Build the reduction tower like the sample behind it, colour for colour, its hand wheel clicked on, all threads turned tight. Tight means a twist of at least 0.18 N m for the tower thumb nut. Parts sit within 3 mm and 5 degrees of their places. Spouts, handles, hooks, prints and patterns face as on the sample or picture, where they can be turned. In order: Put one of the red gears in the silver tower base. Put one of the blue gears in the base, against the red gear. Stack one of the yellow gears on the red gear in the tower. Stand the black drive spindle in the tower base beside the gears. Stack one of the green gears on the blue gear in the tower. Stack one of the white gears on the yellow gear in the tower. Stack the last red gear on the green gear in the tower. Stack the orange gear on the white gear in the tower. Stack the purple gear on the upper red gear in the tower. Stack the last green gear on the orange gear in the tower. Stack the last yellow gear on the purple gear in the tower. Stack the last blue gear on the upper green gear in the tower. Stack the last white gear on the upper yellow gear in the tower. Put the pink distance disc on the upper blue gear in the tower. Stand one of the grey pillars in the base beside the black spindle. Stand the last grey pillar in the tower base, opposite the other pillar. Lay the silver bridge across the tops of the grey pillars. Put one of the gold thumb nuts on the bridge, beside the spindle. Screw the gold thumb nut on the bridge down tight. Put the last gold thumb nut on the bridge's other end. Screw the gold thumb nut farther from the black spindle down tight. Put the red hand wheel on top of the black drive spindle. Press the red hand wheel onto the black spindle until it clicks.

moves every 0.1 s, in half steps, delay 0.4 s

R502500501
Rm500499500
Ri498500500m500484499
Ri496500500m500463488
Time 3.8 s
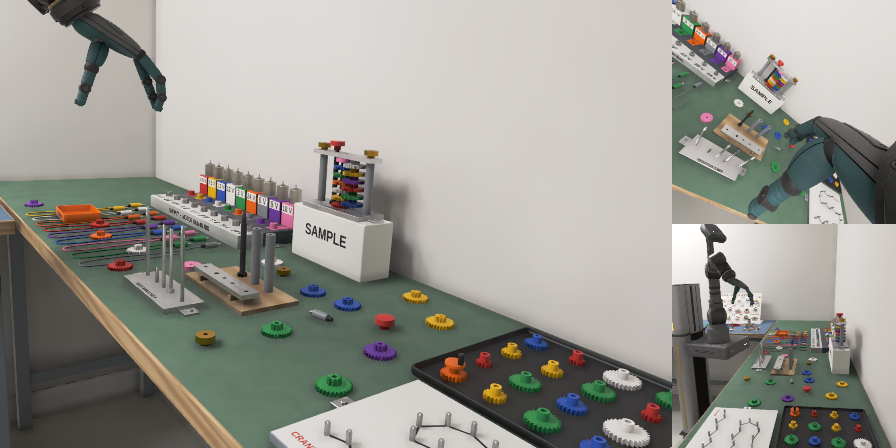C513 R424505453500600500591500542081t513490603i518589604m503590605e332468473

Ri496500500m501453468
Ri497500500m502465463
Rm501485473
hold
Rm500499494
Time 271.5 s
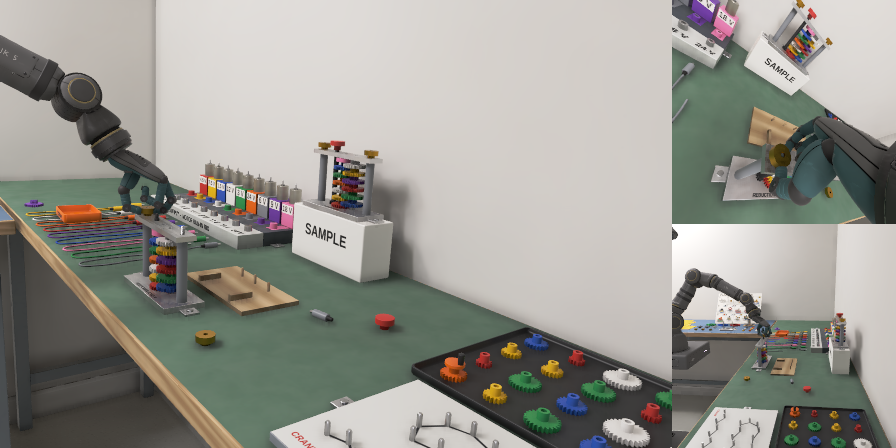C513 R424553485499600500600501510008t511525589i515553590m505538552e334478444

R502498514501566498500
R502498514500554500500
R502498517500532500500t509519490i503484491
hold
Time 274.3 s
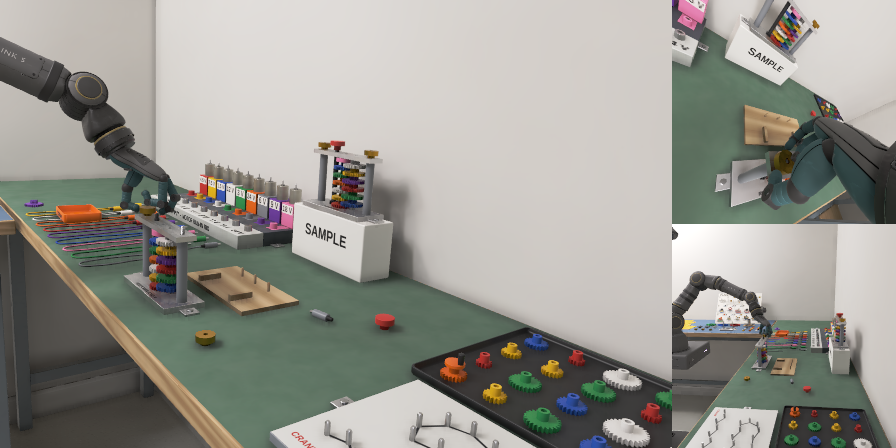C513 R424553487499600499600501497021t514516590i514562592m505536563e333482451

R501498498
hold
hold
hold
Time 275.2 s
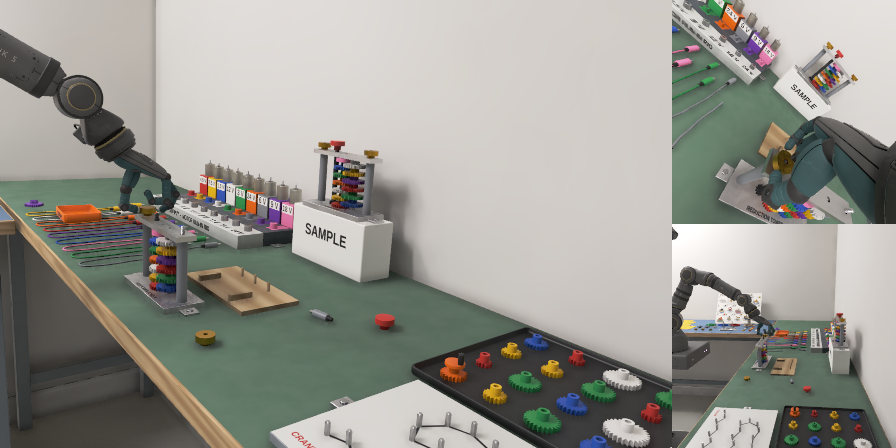C513 R424553487500600500589500545021t514516590i514562592m505536563e340475436

Rt502516493i503487491
Rt502518493i503486492m500500497
Rt502520492i503483492m500500497
Rt501520491
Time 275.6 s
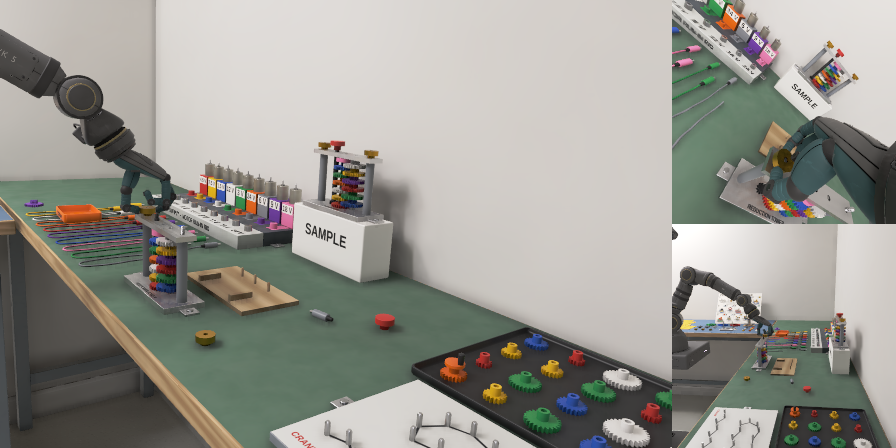C513 R424553487499600500589501545013t514520591i514555591m505537562e340475435

Rm500500497
hold
R505498496500502500500i504484491m500500497
R505500496500514500500
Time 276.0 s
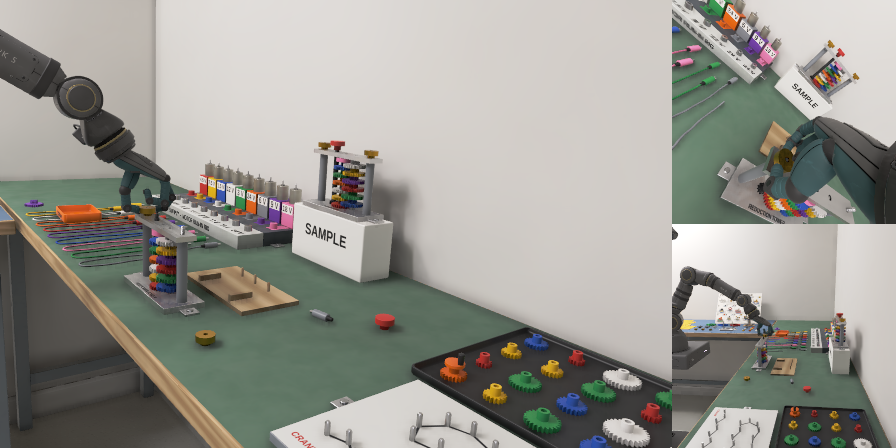C513 R423553487499600500589501545009t516523590i515553590m505537558e340475435

R505500496500532500500
R505500496500554500500m500501498
R505500494500568500500
R505498494500562500500
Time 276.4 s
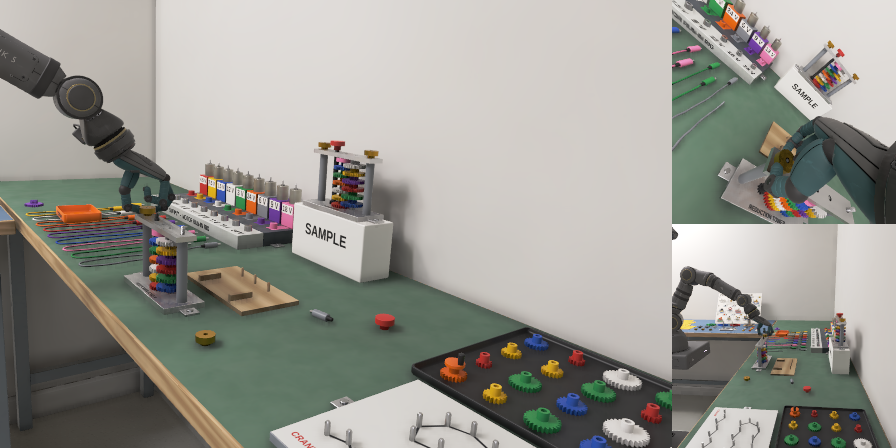C513 R423553487499600500590501544009t516524590i515553591m506537555e340475436

R505498491498548499500
R506498489498536499500
R502498496500498500500
hold
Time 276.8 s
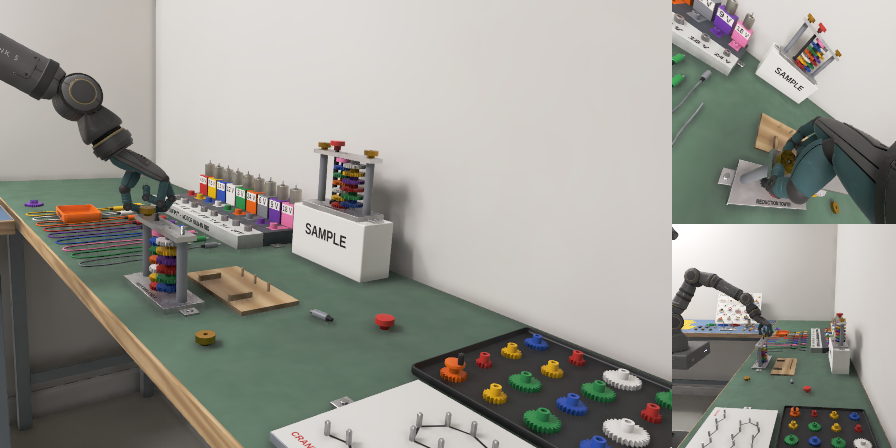C513 R423553488499600501599501514008t514524590i515553590m505538553e336477442

hold
hold
hold
R505498487500516500500t505518490i503485492
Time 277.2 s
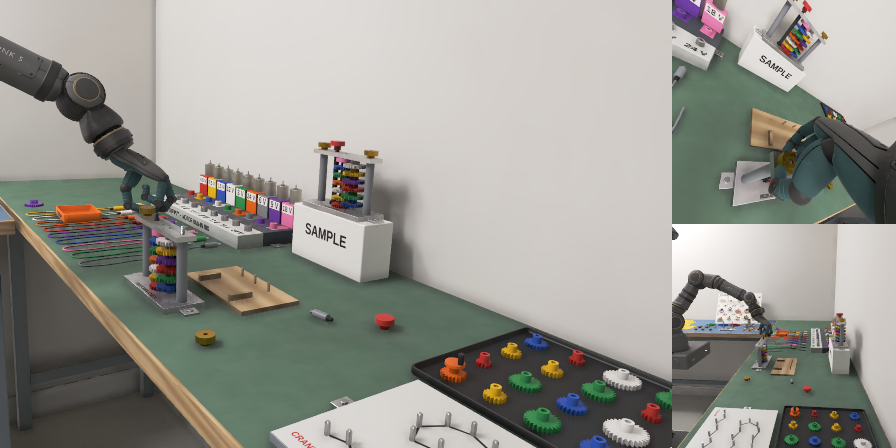C513 R423553488499600500600501503008t511525590i515552590m506538553e333480448

R507496483501532498500
R507496481501556498500
R507498483500570500500
R507498483500570500500
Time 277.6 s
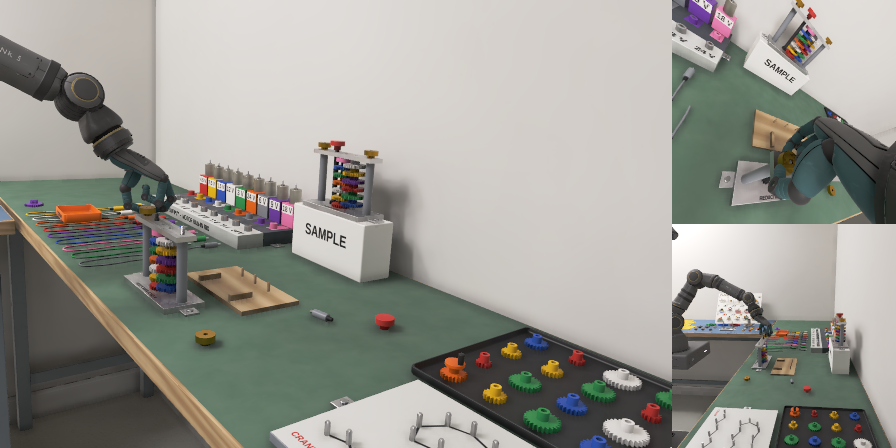C513 R423553488499600500600501505008t512525590i515552590m506538553e334479446

R501496480500556500500
R499496479500536500500t501516492i502486492
Rt500514494i501487494
Rt498509497i501492497
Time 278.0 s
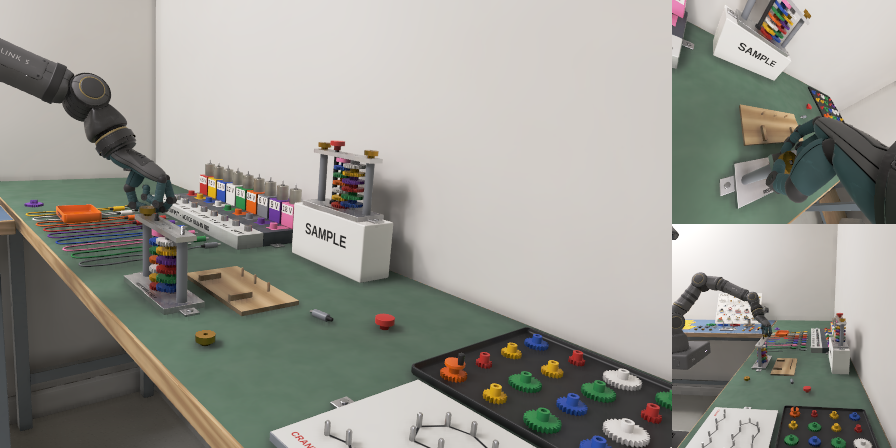C513 R424553489499600501596501474003t516528589i517549589m505538553e332483452

Rt497504500i500496499
Rt496501500i499498499
Rt496500500i499499499
R496496478t495497500i499502500m500500502
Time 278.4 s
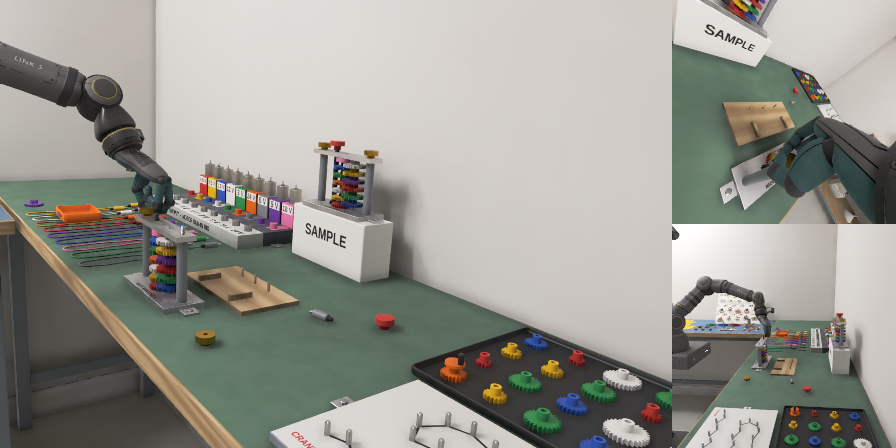C513 R425554489499600501590501456000t519534587i517545589m506538553e333488458

Rt495490502i498510501m500500505
Rt495487500i497514501m500499509
R495496479t495486501i498513501
Rt493488501
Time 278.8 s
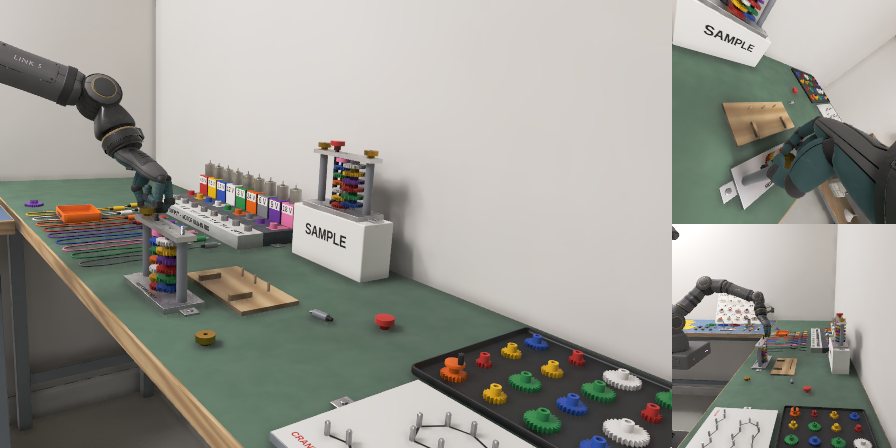C513 R425553489500600501590501456000t519533589i516547590m506538553e333488458

Rt494493500
Ri499500500m500500501
Rt500501500i500499500
Rt502503500
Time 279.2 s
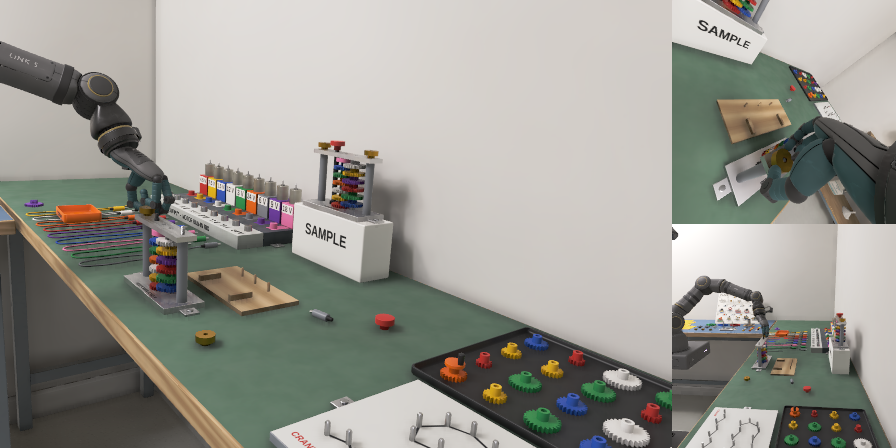C513 R424553486499600500589501454019t516518590i514561591m506537561e333488457

hold
hold
R501498498500482500500t500501500
R501498498500462500500
